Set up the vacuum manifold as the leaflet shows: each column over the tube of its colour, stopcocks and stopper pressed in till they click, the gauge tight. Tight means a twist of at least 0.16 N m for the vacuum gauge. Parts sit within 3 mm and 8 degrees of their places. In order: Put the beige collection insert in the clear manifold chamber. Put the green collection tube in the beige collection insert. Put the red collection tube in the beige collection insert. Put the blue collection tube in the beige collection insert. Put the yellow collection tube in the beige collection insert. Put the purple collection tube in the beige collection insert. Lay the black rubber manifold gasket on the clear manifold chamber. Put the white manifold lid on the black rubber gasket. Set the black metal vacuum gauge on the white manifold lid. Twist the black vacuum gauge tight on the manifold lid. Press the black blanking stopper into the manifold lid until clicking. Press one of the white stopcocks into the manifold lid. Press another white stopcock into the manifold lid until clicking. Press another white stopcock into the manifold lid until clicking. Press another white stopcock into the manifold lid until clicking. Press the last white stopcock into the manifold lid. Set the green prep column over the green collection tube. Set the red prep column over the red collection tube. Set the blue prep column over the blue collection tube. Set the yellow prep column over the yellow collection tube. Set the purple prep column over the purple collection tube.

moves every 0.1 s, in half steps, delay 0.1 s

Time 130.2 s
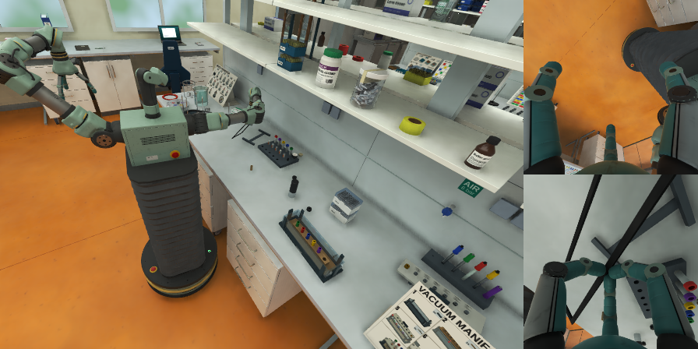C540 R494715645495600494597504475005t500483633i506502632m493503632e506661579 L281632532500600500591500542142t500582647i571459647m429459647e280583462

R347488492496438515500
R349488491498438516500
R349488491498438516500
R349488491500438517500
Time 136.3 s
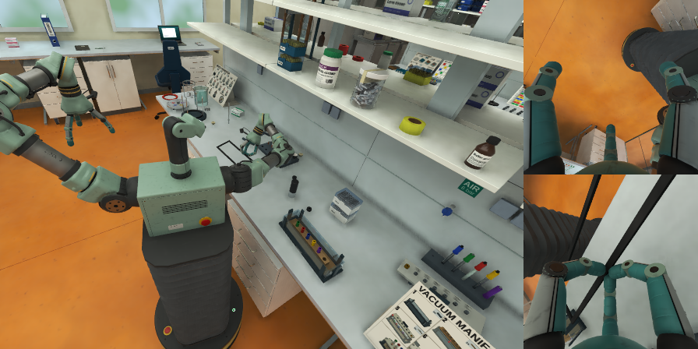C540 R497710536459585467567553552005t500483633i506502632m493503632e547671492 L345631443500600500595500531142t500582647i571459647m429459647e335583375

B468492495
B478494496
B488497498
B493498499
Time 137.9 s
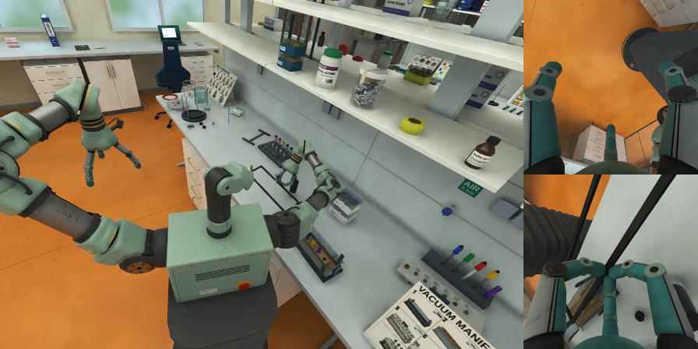C540 R549710474457585470571553546005t500483633i506502632m493503632e595671426 L389631393500600500597500524142t500582647i571459647m429459647e375583324

B447481491
B455484493
B464487494
B473491496
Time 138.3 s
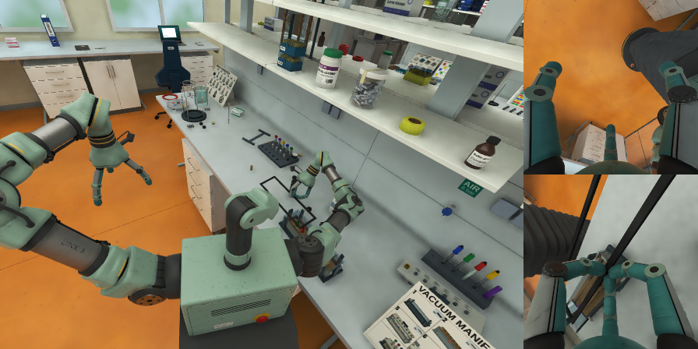C540 R564710455456585471572553545005t500483633i506502632m493503632e608671406 L403631377500600500598500522142t500582647i571459647m429459647e386583310

B484495498
B492497499
B489495498
B477490496
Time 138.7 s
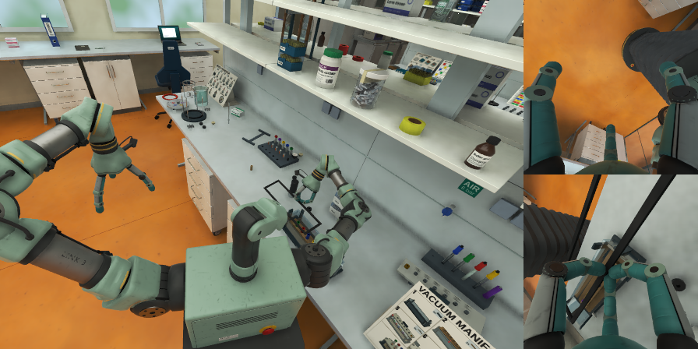C540 R566710451456585471572553544005t500483633i506502632m493503632e612671400 L405632374500600499598500521142t500582647i571459647m429459647e389583305

B463485494
B452480493
B447478492
B448479492
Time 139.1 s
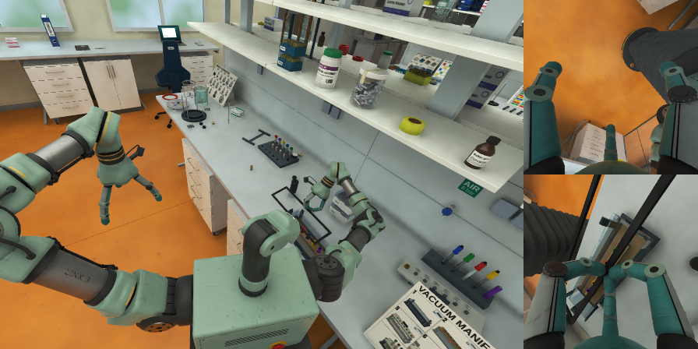C540 R581710432455585472573553543005t500483633i506502632m493503632e626671380 L418631358500600500598500519142t500582647i571459647m429459647e400583289

B455482493
B466486494
B481492497
hold
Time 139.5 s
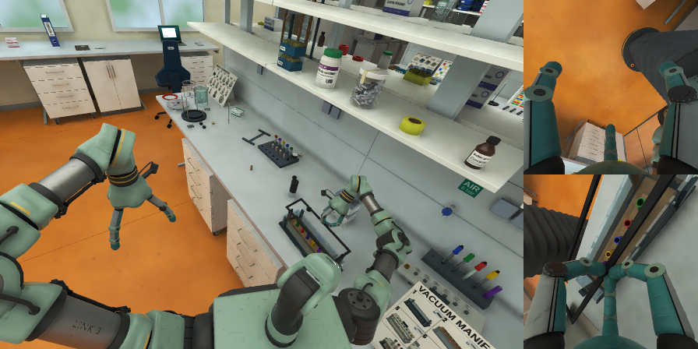C540 R593710416454585473574553542005t500483633i506502632m493503632e635671367 L429631345499600500598501518142t500582647i571459647m429459647e409583280

hold
hold
hold
hold
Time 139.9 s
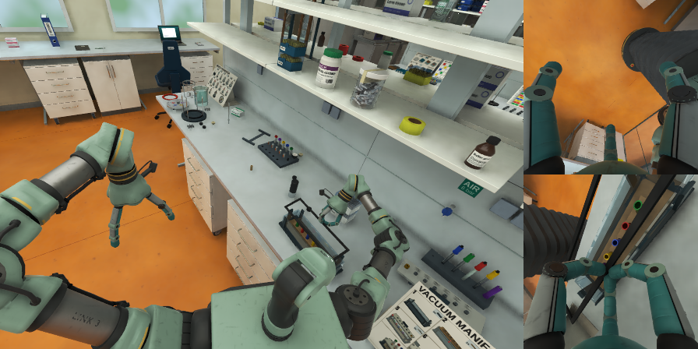C540 R591711419455585472574553541005t500483633i506502632m493503632e635671366 L427632348500600499598500518142t500582647i571459647m429459647e409583279

hold
hold
hold
hold
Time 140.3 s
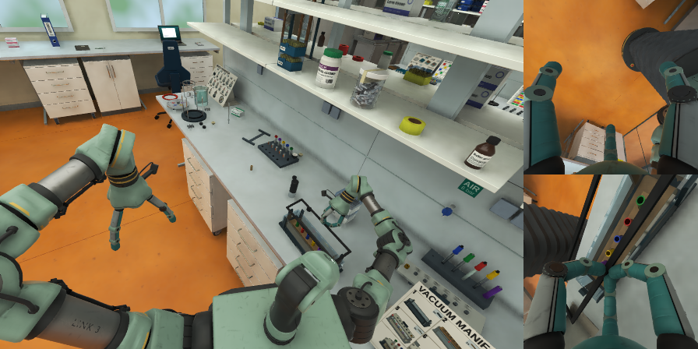C540 R592710417455585473574553542005t500483633i506502632m493503632e635671366 L428631346500600500598500518142t500582647i571459647m429459647e409583279

hold
hold
hold
R501506493500500500500
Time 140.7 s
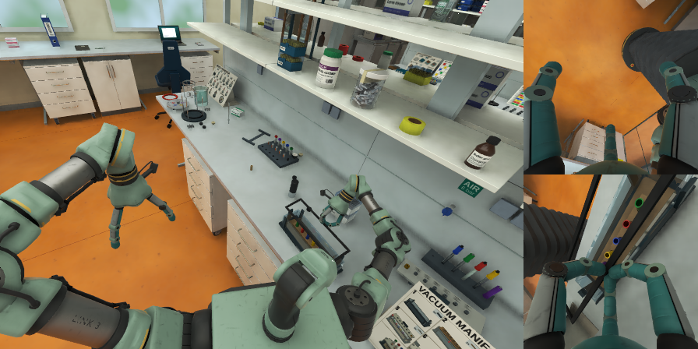C540 R592710418455585472574553542005t500483633i506502632m493503632e635671366 L428632347500600500598500518142t500582647i571459647m429459647e409583279

R501516493498500499500
R502532494494500498500
R502540494493500496500
R502538494
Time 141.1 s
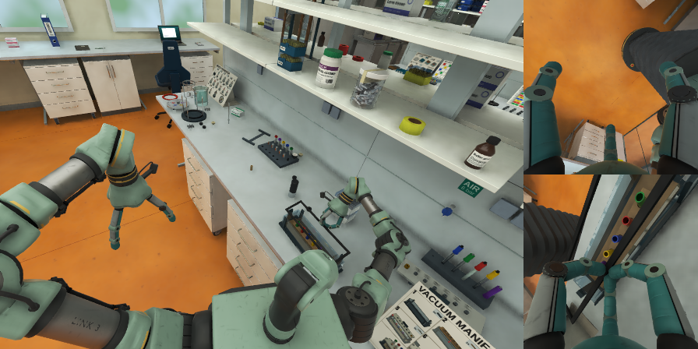C540 R592715417456585470575553540005t500483633i506502632m493503632e634673366 L428632347500600500598500518142t500582647i571459647m429459647e409583279

R502532494497500497500
R502530494
R501532496
R497524500
